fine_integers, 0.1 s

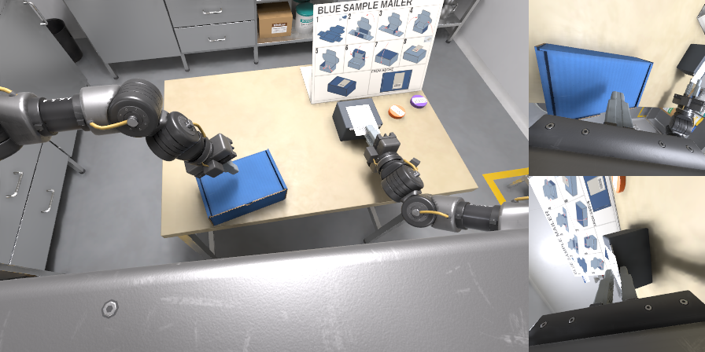R 560 -371 929, 97 5 -24, -24 -1 -97, 13. L 441 43 984, 10 -46 -88, 20 -86 47, 0. Base. Head -6 63. Camera 114 -6 1577, 45 -4 -89, -10 -100 0
56015,-37063,92904,-14138,13447,-10563,1348,44116,4340,98370,26374,2996,633,0,0,0,0,-979,11010

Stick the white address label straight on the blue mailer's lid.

55992,-37024,93109,-14139,13454,-10555,41,48547,4450,99035,26301,3583,792,0,-3,0,0,-971,11006
